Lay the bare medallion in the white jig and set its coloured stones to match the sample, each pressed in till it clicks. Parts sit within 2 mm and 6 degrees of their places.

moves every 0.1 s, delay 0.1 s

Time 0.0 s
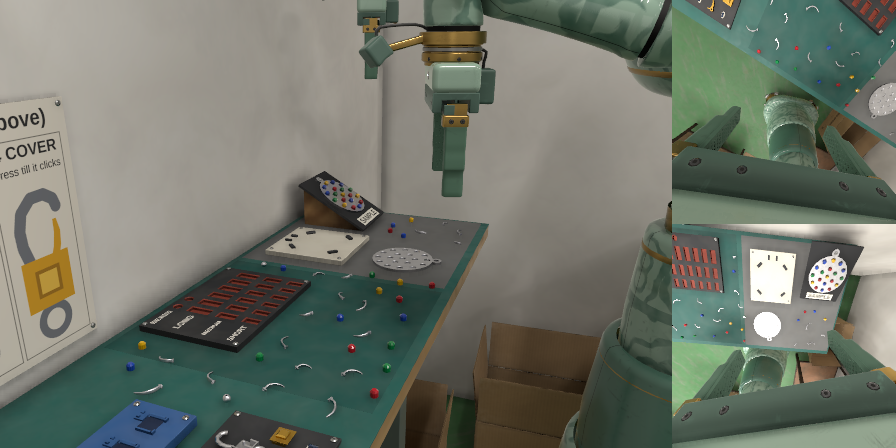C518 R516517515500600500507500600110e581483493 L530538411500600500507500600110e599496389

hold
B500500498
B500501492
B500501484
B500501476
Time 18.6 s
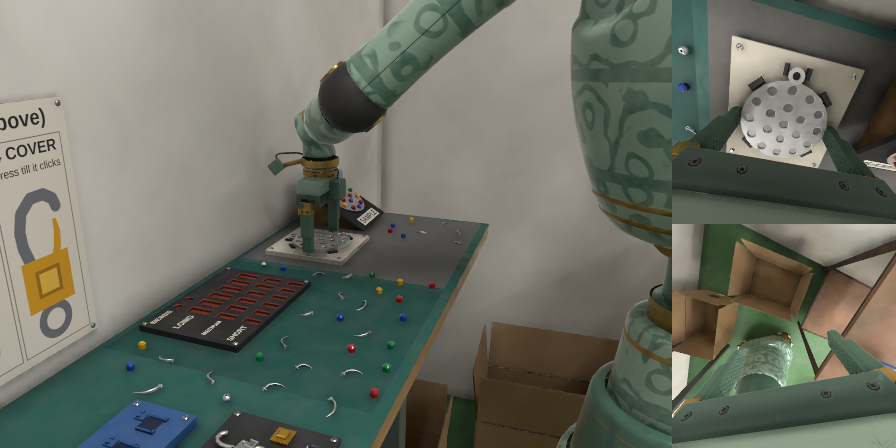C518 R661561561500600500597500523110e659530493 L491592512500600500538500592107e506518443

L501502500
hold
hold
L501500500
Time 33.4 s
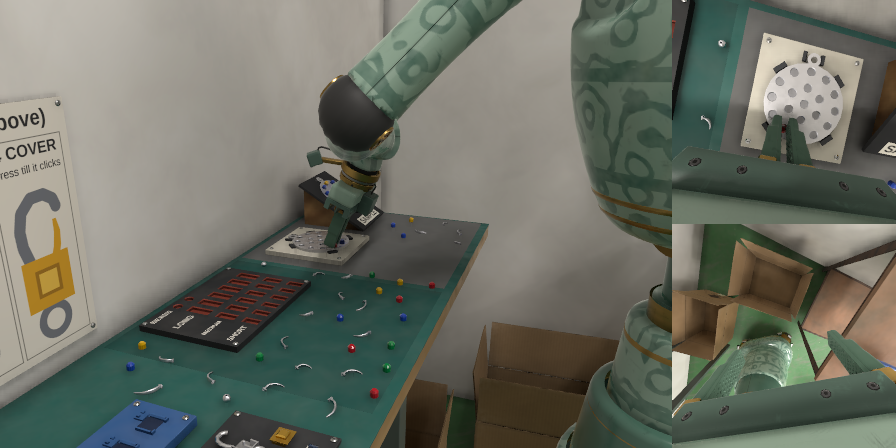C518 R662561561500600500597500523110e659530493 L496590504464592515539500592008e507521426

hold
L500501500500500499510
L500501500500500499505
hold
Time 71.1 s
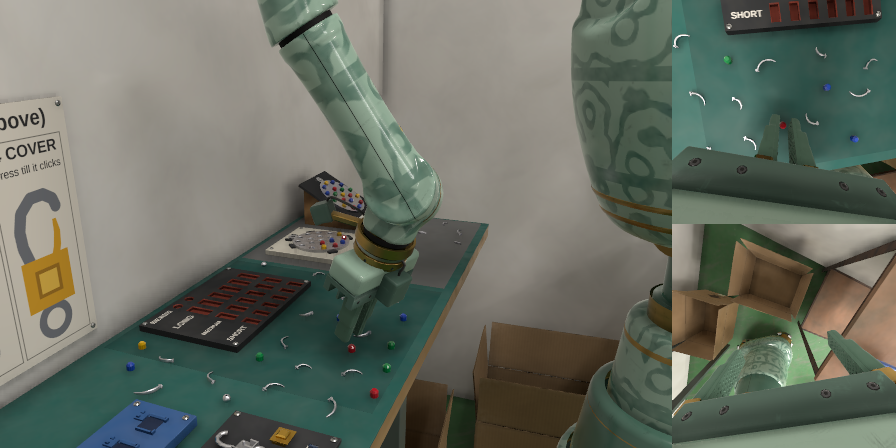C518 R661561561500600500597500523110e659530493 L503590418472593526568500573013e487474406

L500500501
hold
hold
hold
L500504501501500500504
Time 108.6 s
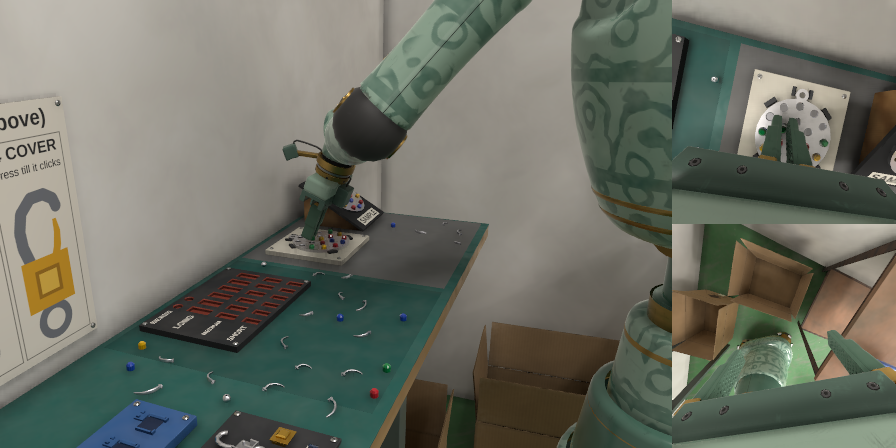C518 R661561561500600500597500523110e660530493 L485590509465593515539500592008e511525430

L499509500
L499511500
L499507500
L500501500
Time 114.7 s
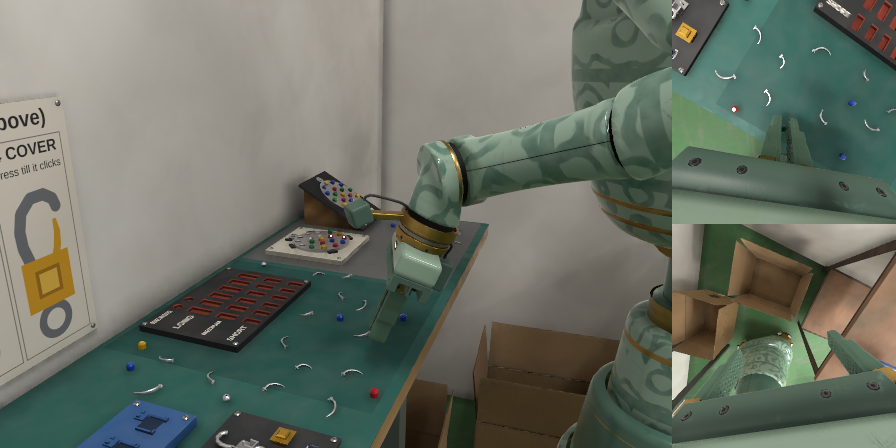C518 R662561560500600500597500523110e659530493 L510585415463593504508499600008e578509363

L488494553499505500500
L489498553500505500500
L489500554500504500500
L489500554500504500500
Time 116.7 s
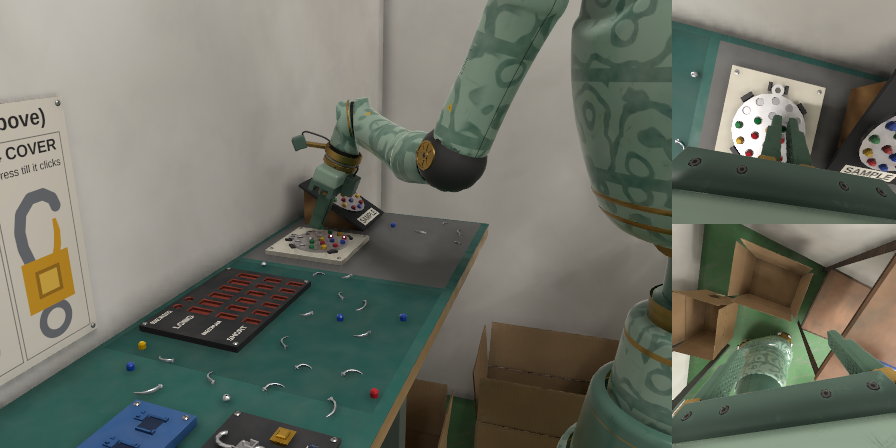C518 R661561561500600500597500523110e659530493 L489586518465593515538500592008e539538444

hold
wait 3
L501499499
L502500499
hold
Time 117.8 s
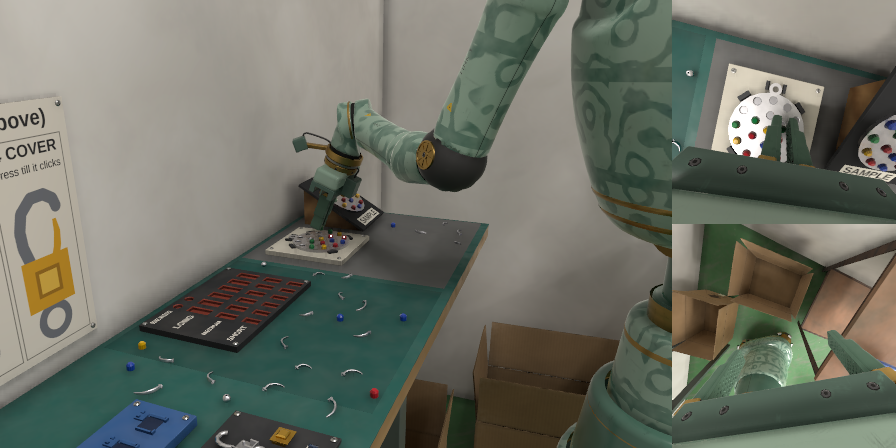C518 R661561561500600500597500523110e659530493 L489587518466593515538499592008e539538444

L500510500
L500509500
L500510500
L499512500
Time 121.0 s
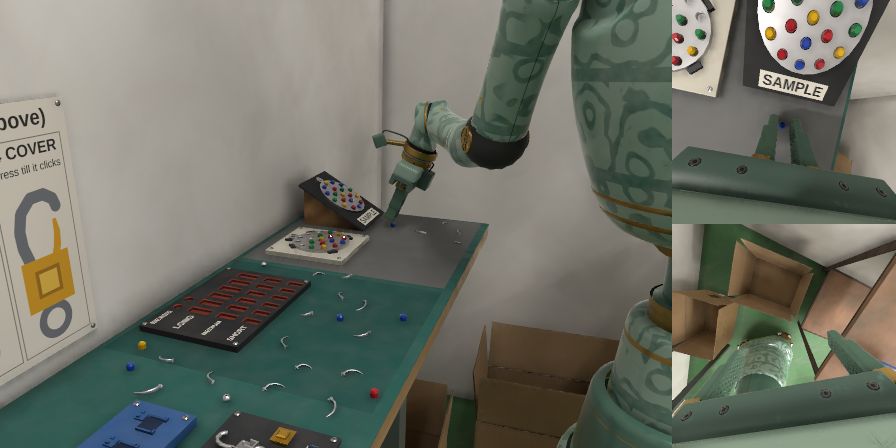C518 R661561561500600500597500523110e659530493 L527591542465593515538500592017e557535462

L500508500
L500504500
hold
hold
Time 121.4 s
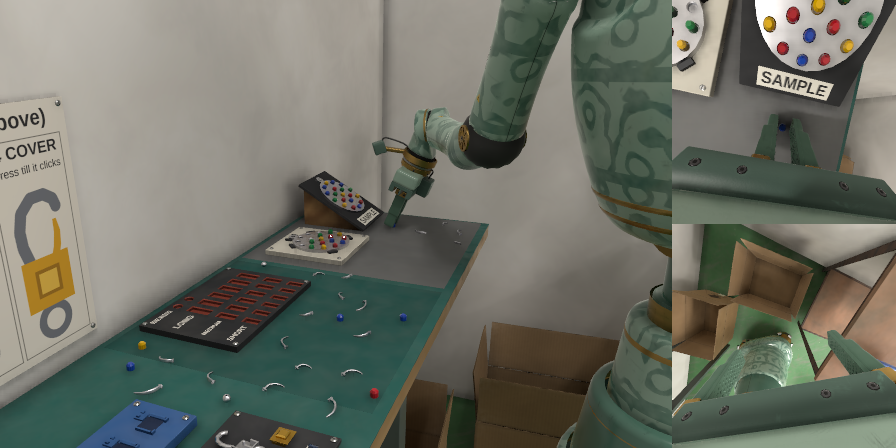C518 R661561561500600500597500523110e659530493 L527593542465593515538500592017e557535462

L500500499500500500483
hold
hold
hold
L500496500
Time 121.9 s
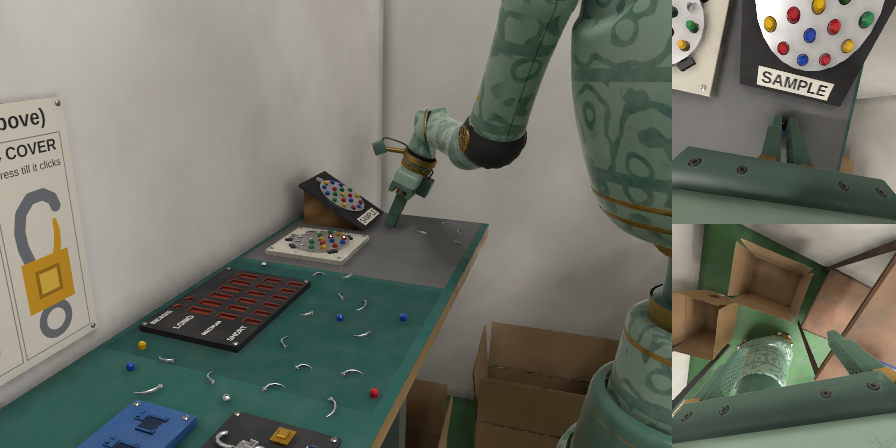C518 R661561561500600500597500523110e659530493 L527593542465593515538500592008e557535462

L500489500
L497482497e499502496
L490477492
L481475485
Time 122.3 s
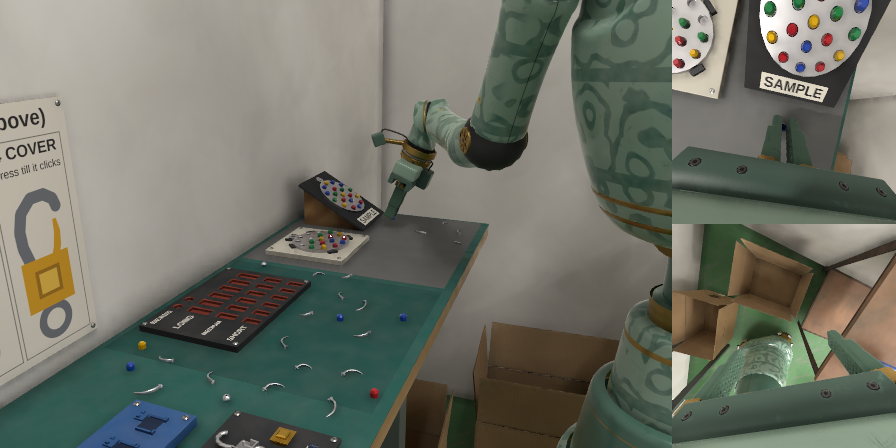C518 R662561561500600500597500523110e659530493 L525586541465592515538500592008e557536460

L472476478
L466482472
L462490469
L460497468e480505477
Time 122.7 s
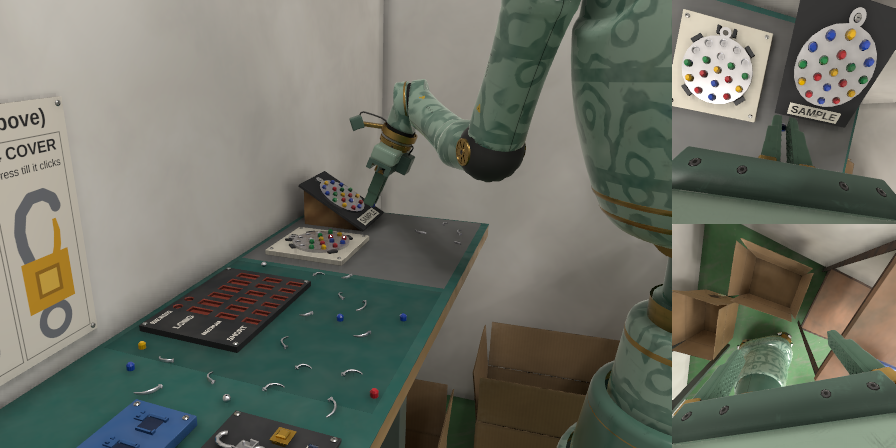C518 R662561561500600500597500523110e659530493 L511579530465593515539499592008e553539453

L459500468e477504476
L460501468e478503477
L461502468
L463506470
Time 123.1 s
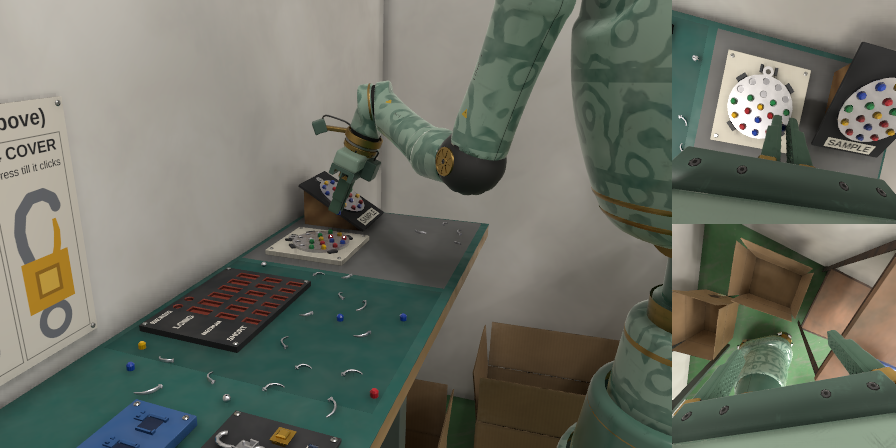C518 R661561561500600500597500523110e659530493 L494579516465593515538500592008e544540443

L467512474
L474515479
L482514485
L490510491
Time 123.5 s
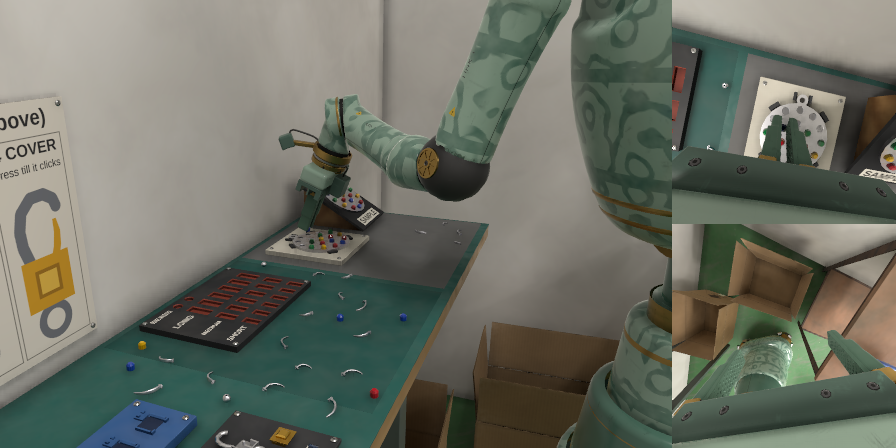C518 R661561561500600500597500523110e659530493 L482585507465593515538500592008e537540435

L496504496
hold
hold
L501505499
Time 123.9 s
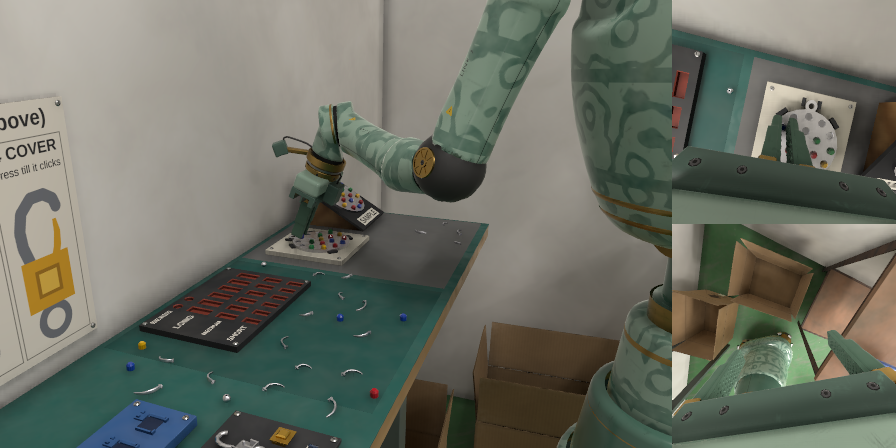C518 R661561561500600500597500523110e659530493 L481586506465592515538500592008e536539434

L501511498
L500512499
L499509500
L499509501
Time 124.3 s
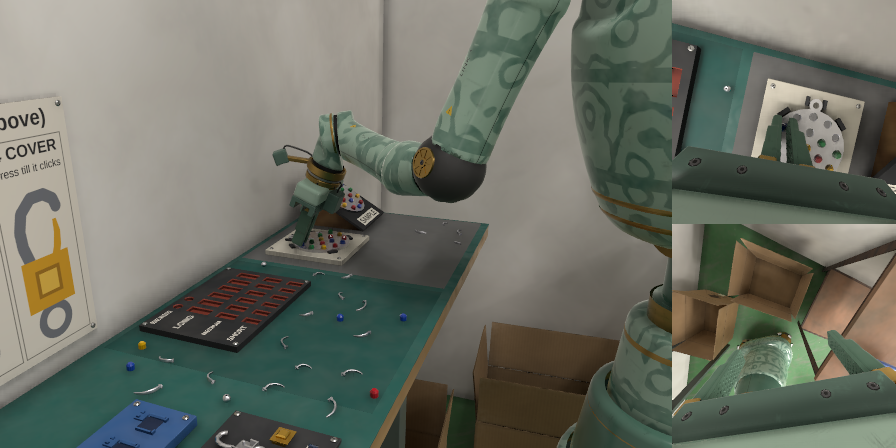C518 R662561561500600500597500523110e659530493 L481590506465592515538500592008e536539434

L499512500
L499509500
L500502499
L500501499
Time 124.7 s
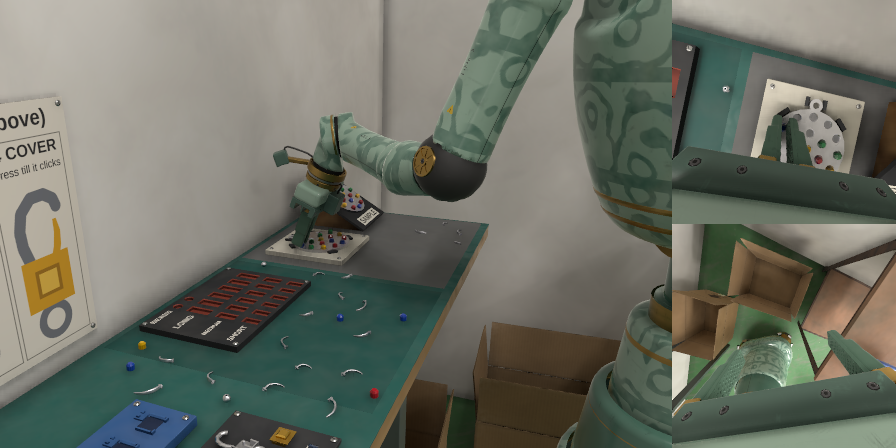C518 R662561561500600500597500523110e659530493 L481590506465592515538500592008e536539434

hold
hold
hold
L500501499500500499510
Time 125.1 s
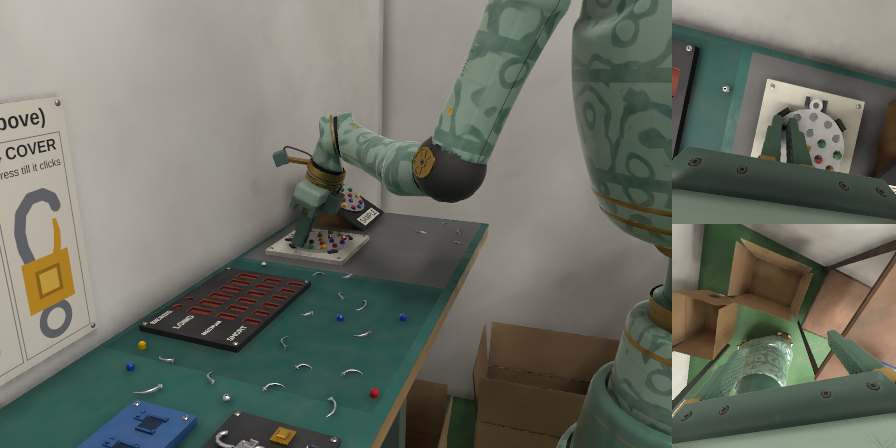C518 R662561561500600500597500523110e659530493 L481590506465592515538500592008e536539434

L500501499500500499505
L500500499
L501494500500500500500
L501488498e499500497
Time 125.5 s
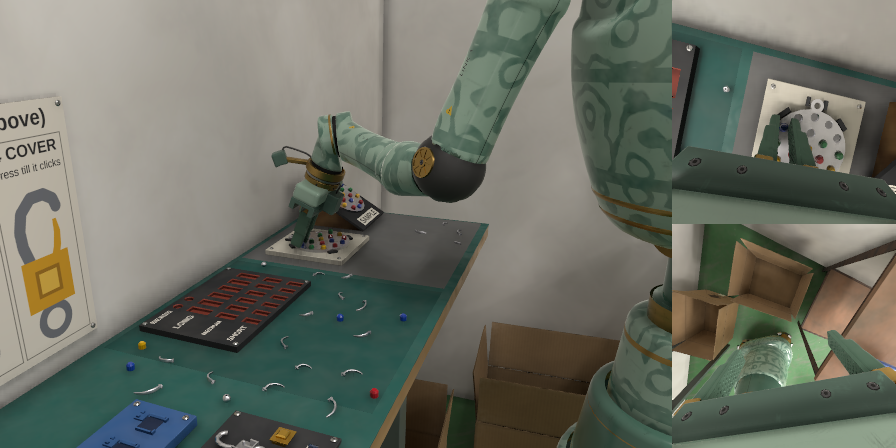C518 R661561561500600500597500523110e659530493 L481590505465593515538499592013e536539434

L503485487500499500500
L507486472500498500500
L510490459500496500500
L511493450500495500500
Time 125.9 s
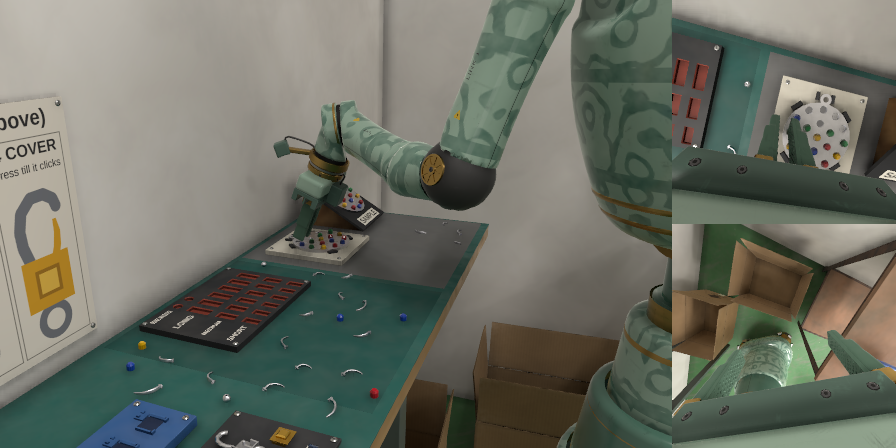C518 R661561561500600500597500523110e659530493 L484584495465593514536499593013e540541425

L513497446500495500500
L513499444499496500500e520497452
L513500444499495500500e520493452
L513500445500495500500e522489454
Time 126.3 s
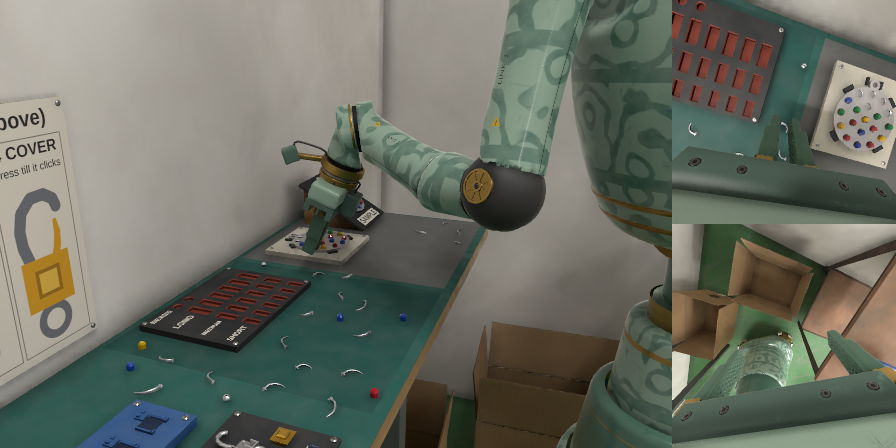C518 R661561561500600500597500523110e659530493 L489583472464592512529499596013e549540405

L513500445500495500500e524486455
L513500445499495500500e524482456
L513500446499495500500
L513500446500495500500
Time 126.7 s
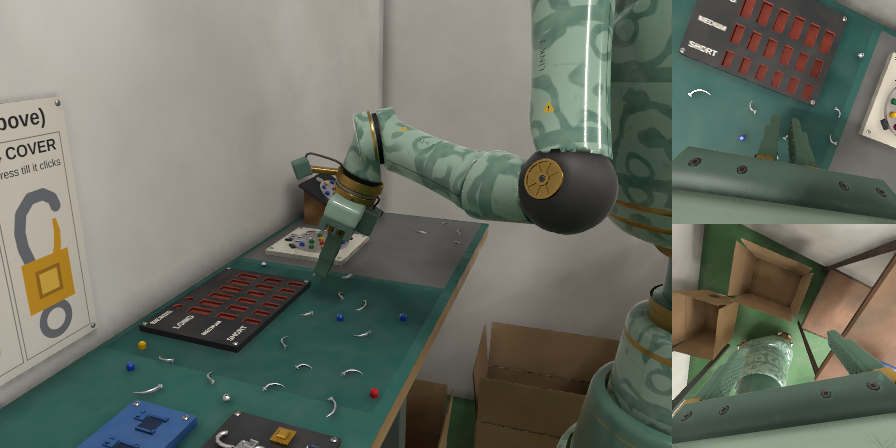C518 R661561561500600500597500523110e659530493 L495583448463593509522499597013e560532385

L513500445500496500500
L512499445500496500500
L512499446500495500500
L513500446500495500500
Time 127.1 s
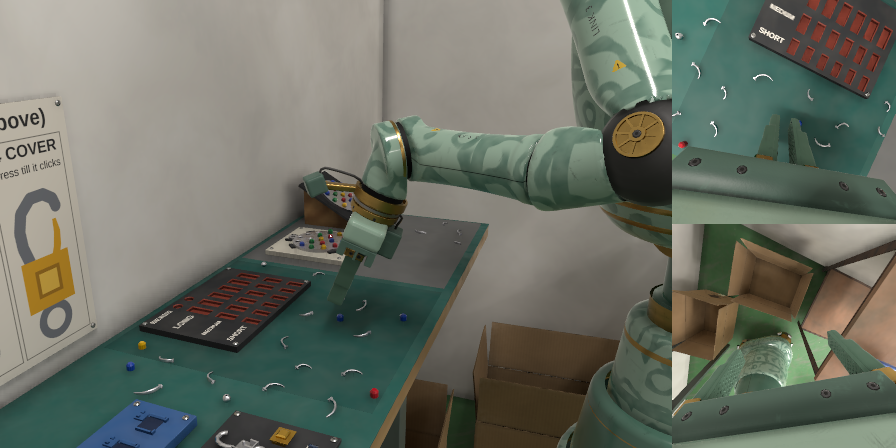C518 R662561561500600500597500523110e659530493 L500583424463593507516499599013e571519370

L513500446500496500500e530469480
L513501447499496500500e532474488
L512507452499495500500e525479493
L511512458500495500500e517482494
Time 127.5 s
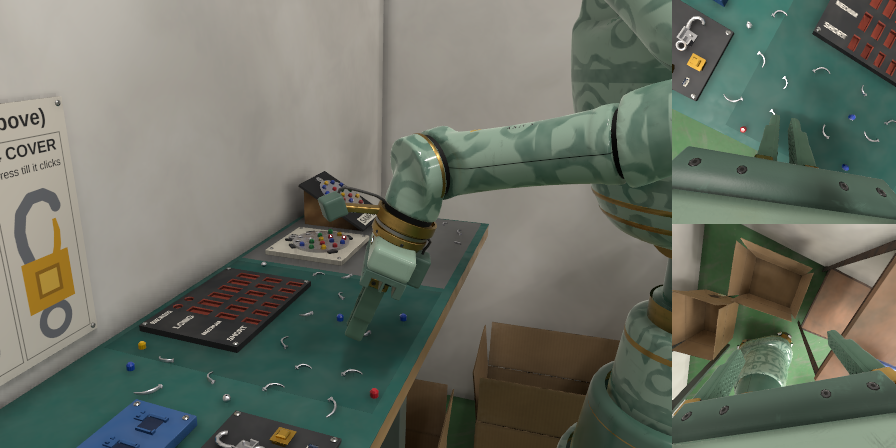C518 R662561561500600500597500523110e659530493 L506585402462593504509500600013e583507363

L508514468500496500500e510489497
L505513479e505495499
L503508490500499500500
L501502497
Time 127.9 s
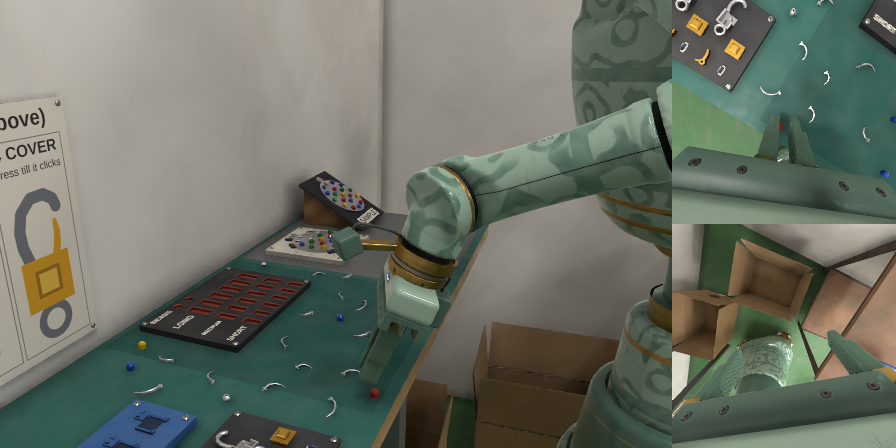C518 R661561561500600500597500523110e659530493 L508590392462593503505499600013e586504362

hold
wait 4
L499500500
hold
L500500500
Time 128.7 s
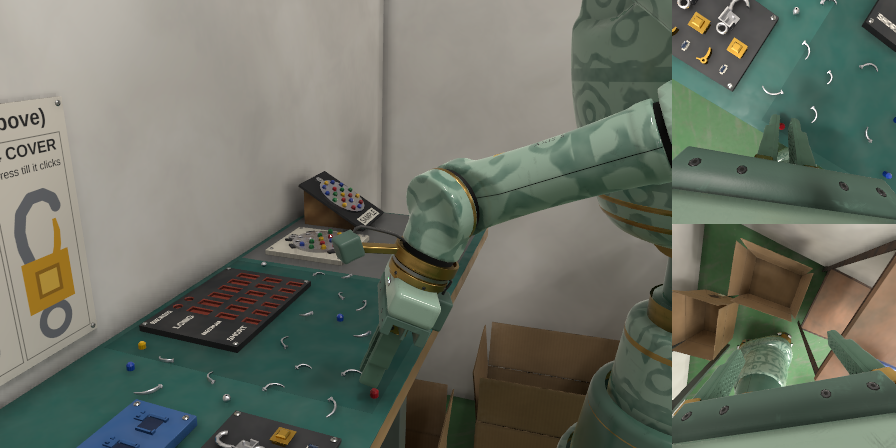C518 R662561561500600500597500523110e659530493 L508590392462593503505499600013e586504362

hold
hold
L500505500500500500504
L500509500
L500510500
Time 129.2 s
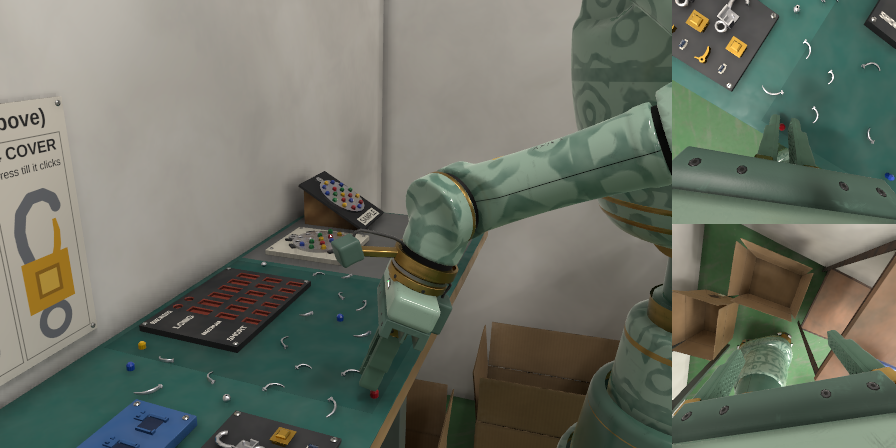C518 R661561561500600500597500523110e659530493 L508592392462593503505499600017e586505363

L500508500
L500504500
hold
hold
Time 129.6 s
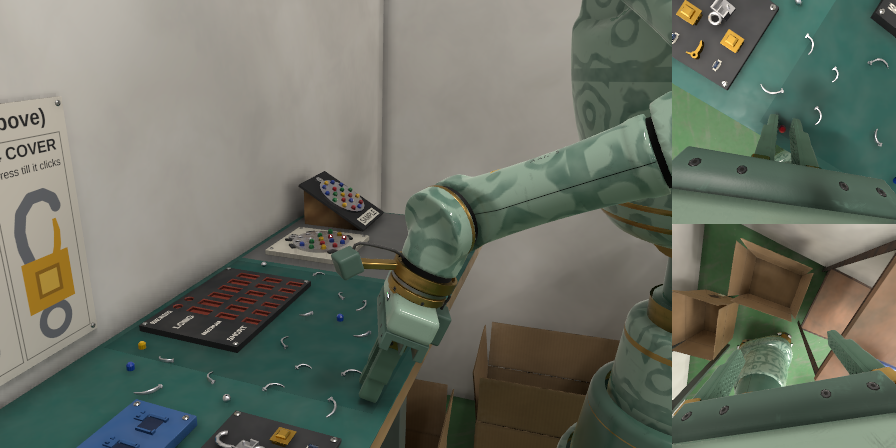C518 R661561561500600500597500523110e659530493 L508594392462593503505499600017e585507364

L500500500500500500483
hold
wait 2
L500499500
L500493500
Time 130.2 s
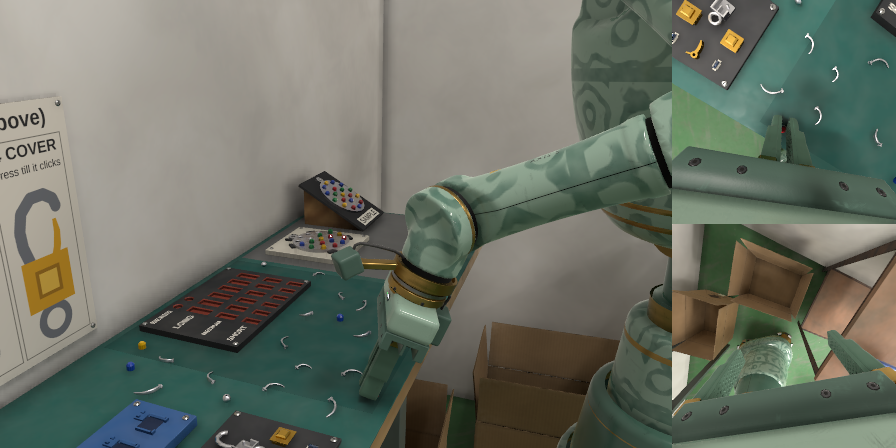C518 R661561561500600500597500523110e659530493 L508594392462593503505499600008e585507364

L500486501
L498481511500501500500
L495480524500502500500
L492483537500503500500
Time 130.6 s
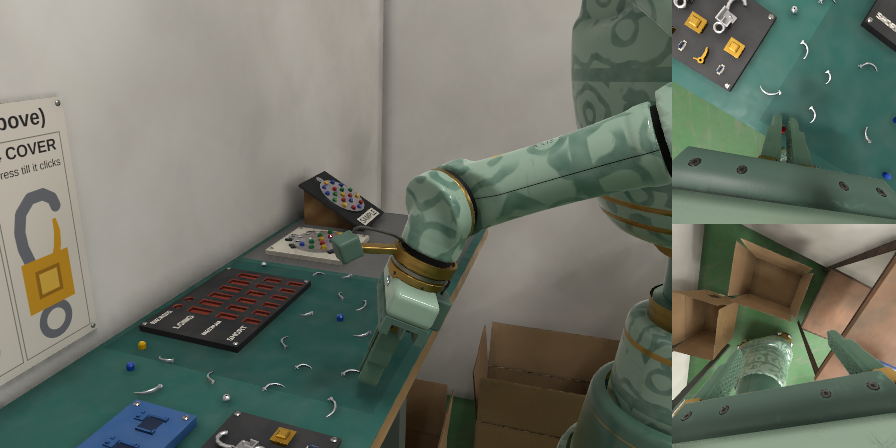C518 R662561560500600500597500523110e659530493 L507588395462593503506499600008e585506363

L491488546500504500500
L490494551500504500500
L489498553500504500500
L489500553500504500500
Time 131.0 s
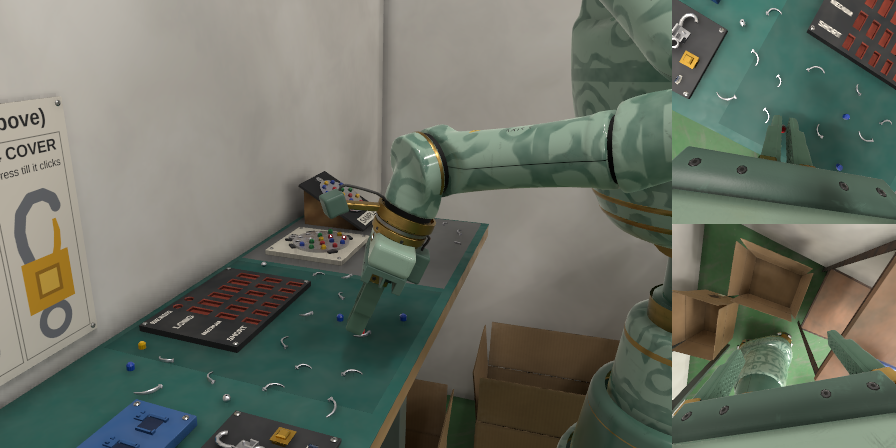C518 R662561561500600500597500523110e659530493 L503583415462593505512499599008e578518370

L490500553500504500500
L490500553500504500500
L490500553500504500500
L490500553500504500500e475525536
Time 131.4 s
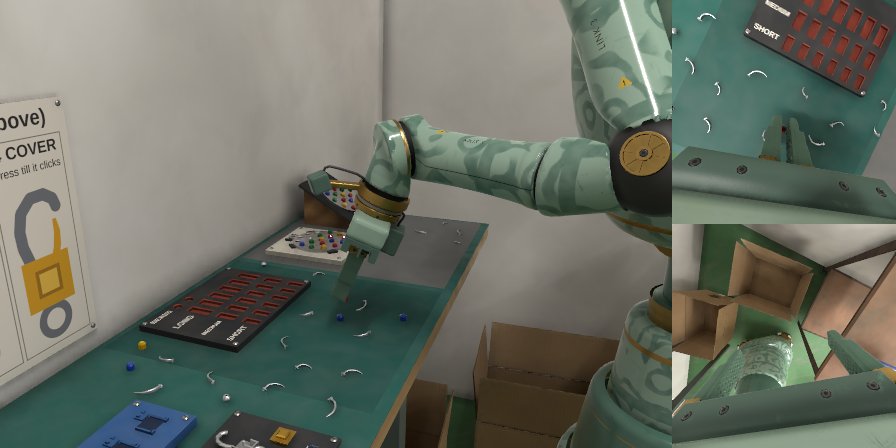C518 R661561561500600500597500523110e659530493 L499583439463593507518500598008e569532385

L490500552500504500500
L490500552500504499500
L490499553501504500500
L490499553501504500500
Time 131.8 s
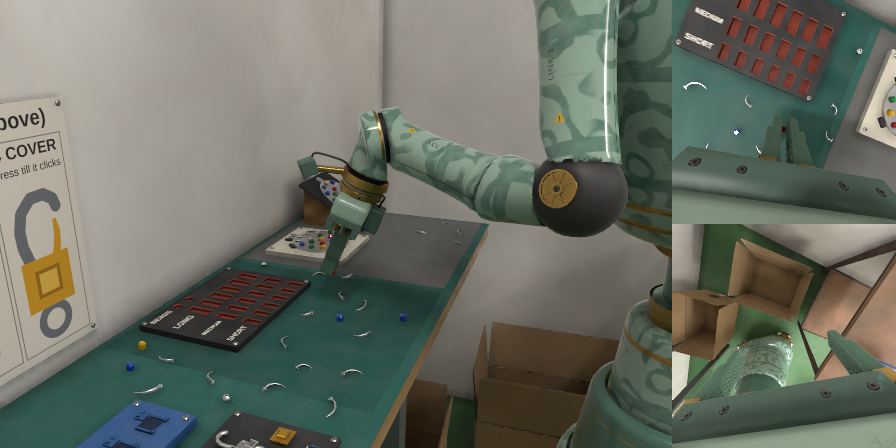C518 R661561561500600500597500523110e659530493 L494584462464593509523500597008e559540403

L490499552500505500500
L490500552500505500500e478505541
L490500552501504500500e477502540
L491499553501504500500e479499541
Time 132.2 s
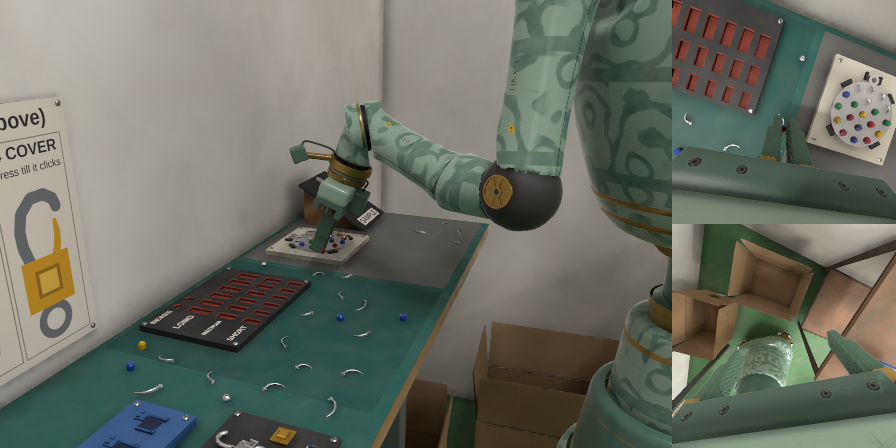C518 R661561561500600500597500523110e659530493 L490584484464593511530500596008e550543422

L491500552501505500500
L491502548501505500500
L492505542501504500500
L494506533501503500500
